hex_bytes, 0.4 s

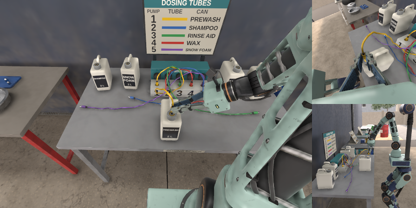R 82 434 366, -77 61 18, 23 -1 97, 13. Base. Camera 1450, 0 75 66, 100 0 0

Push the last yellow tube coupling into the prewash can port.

7BF8318417E78417E0FFF800800800
